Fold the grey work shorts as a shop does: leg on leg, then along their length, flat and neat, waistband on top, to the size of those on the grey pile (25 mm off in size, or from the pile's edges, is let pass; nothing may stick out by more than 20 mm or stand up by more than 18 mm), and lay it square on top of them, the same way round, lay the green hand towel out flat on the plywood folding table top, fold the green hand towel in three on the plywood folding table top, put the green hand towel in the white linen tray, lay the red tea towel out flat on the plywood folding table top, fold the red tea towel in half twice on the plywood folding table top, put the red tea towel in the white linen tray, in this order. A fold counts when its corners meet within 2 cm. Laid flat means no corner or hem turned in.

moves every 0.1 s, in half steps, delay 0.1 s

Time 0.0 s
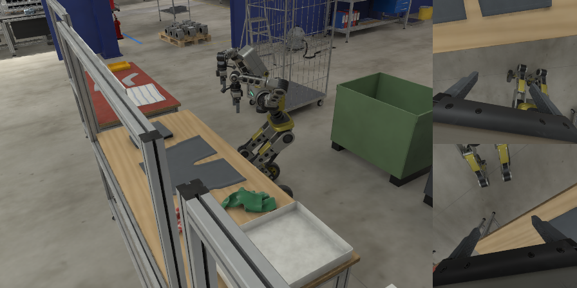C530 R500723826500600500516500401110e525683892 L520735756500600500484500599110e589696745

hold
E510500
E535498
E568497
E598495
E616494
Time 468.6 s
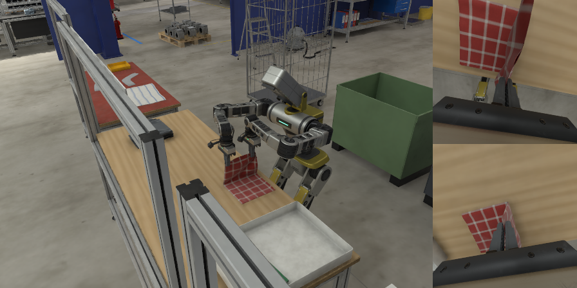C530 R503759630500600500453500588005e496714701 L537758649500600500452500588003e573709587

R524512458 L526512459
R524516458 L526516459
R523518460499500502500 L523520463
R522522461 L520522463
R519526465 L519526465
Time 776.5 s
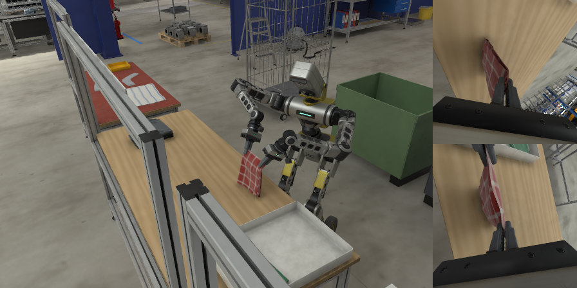C530 R528749639468577444428442462004e525689737 L544749610436577504428442461005e646734616

R500500500
hold
R500496500 L502496499
R500484500e503480500 L502484499e502480499
R500468500e503464500 L500468500e500464500
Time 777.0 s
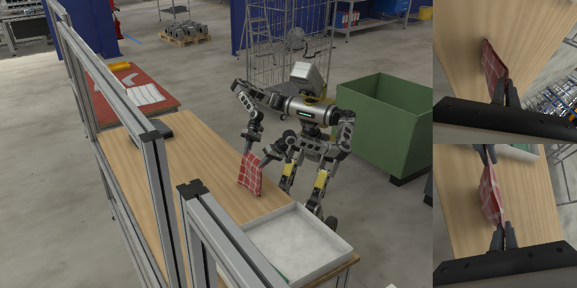C530 R528749639469577445428443461004e525689737 L544749610436577504428443461005e646734616

R500456500e501458502 L501456502e498456501
R500452500e501458502 L500452500e497454500
R500452500e500458503 L500452500e497456500
R500458500e500460500 L501458502e498460501
R498464501e500460500 L500464500e498462501
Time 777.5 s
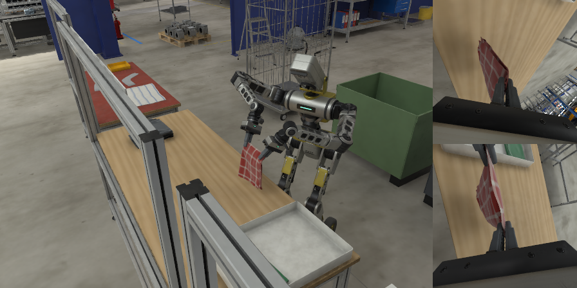C530 R528737639469577444428443461004e525678737 L544737610436577504428443461005e645723616

R500462500e500460500 L499462498e498460501
R500460500e500460500 L500460500e498458501
R500458500e500460500 L501458502e500458500
R500460500e500460500 L500460500e500458500
R500468500e499462498 L500468500e500462500
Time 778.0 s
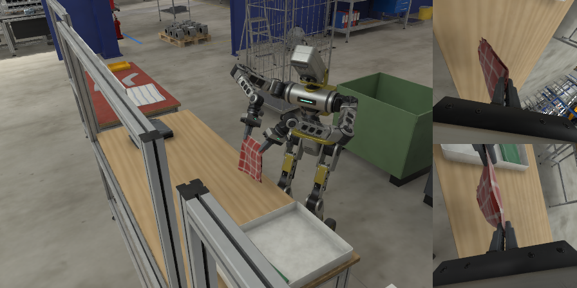C530 R528725639469577444428443461004e525667737 L544725610436577504428442461005e645712616

R500482500e498472497 L500482500e500476500
R500496500
hold
hold
hold
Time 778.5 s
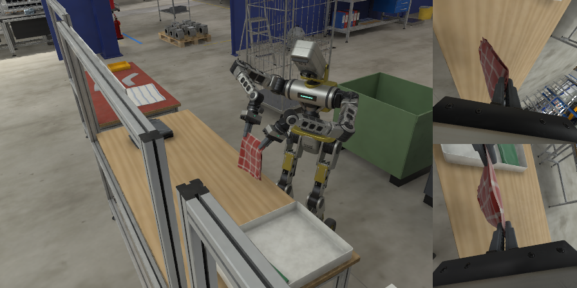C530 R528722639469577445428443461004e525661737 L544722610436577504428442461005e646706616

hold
L500500500
hold
hold
hold
hold
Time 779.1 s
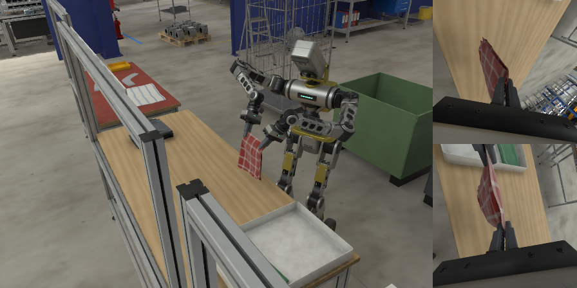C530 R528722639469577444428443461004e525661737 L544722610436577504428442461005e646706616

B501500503
B502500511
B504500522
R502500499 L503500498502500499500 B507500533
B509500542
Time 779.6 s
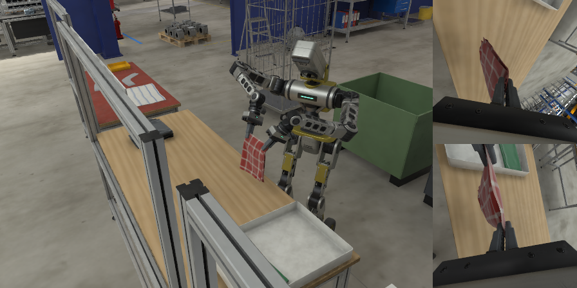C530 R532721633472577443429443458004e524661732 L549722605436577501430443457005e649706616

R500500497 B511501551
R502500499 B512501559
R503500498 B514501566
L502500499 B515501571
B515501574
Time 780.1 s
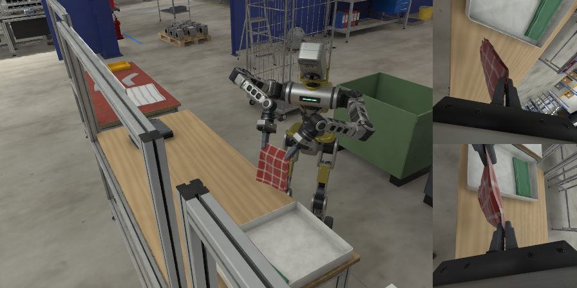C530 R552721606485577438440443443004e523661703 L576722582438577487441443443005e669706615

L502500499 B516501576
B516501577
B516501576
B515501574
B514501570
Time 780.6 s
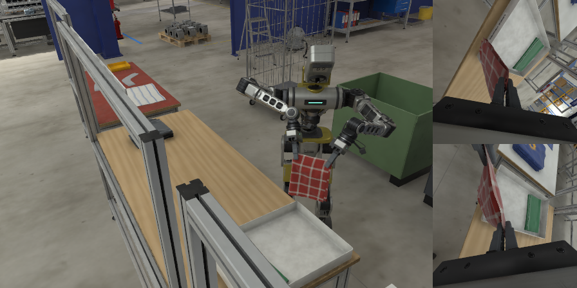C530 R587722579503577437459443428004e531661663 L617722563444577470460443428005e696706621

B513501564
B512501557
L498500500 B510500549
B508500540
B506500530
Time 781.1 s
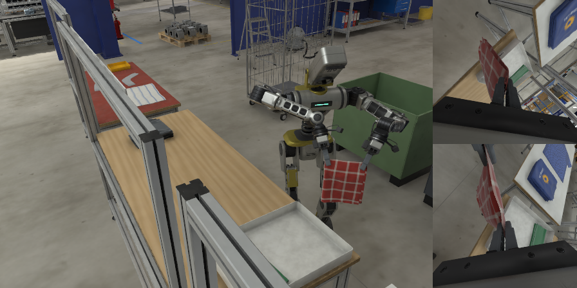C530 R619722566517577439476443421004e546661634 L651722557452577458477443421005e716706632

R498500502 L498498502 B504500519
B502500508
R496498501 L496498499 B506500502
B517500500
L501502496500500500500 B532500499
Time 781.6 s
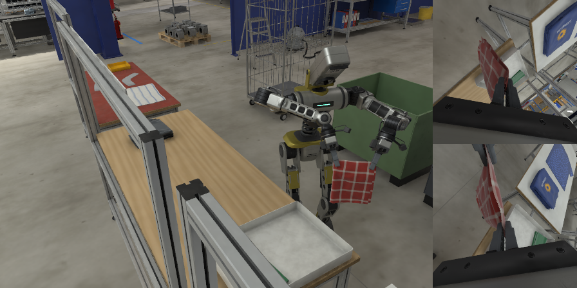C530 R625721563521577440480443420004e551661626 L658721555454577456481443420005e721706635

B544500499
R501504494 B553500500
R500502498 B558500500
B559500500
B557500500
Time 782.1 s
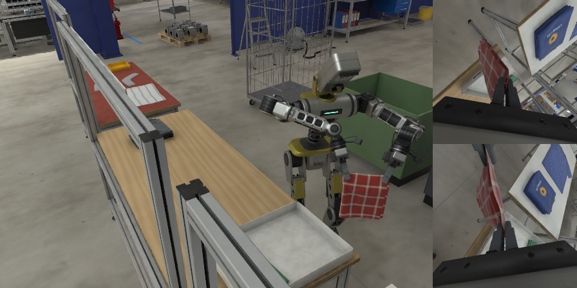C530 R629721539520577440480443420004e555661602 L662721531454577456481443420005e725706611

B551500500
B542500500
B530500500
B516500500
B505500497
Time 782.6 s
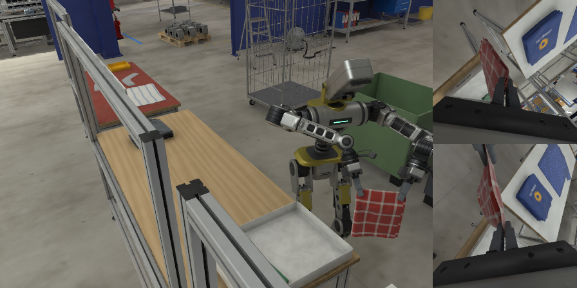C530 R634722512520577440480443420004e559661576 L666722504454577456481443420005e729706585

B502500490
B505500478
R496502497 L498502498 B509500466
B512500455
L496500500 B515499446
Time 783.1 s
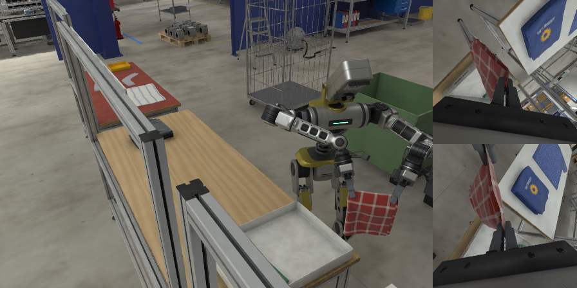C530 R622722510515577438474443422004e554661578 L654722500451577460474443422005e725706576

L498500500 B518499438
R498500500 B519499432
B520499428
B520498426
R498500500500502500500 B520498425
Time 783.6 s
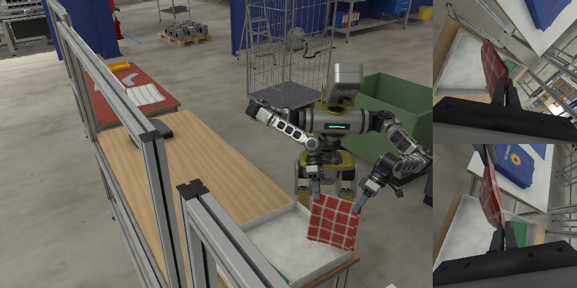C530 R587721510499577436455443431004e539661592 L615722491442577474455443431005e704706548

L498500500 B520499426
B519499430
B518499435
B516499442
R502500499 B513499451
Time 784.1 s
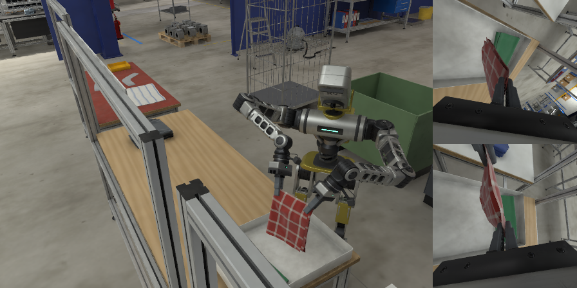C530 R550722519482577439438443446004e526661611 L572722494437577490439443445005e672706524

L504498500 B510500462
L504498500 B507500473
B504500485
R503500498 L503500498
hold
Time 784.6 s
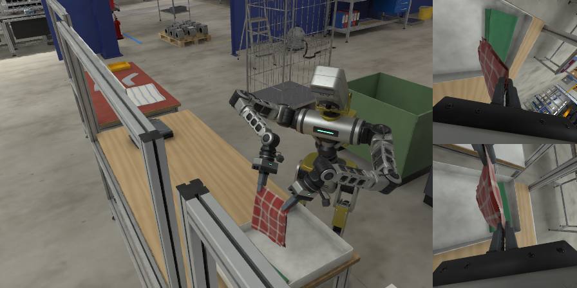C530 R536722525475577441432443453004e522661622 L555722498437577497433443452005e656706516

hold
R498498501 L498500501
hold
hold
hold
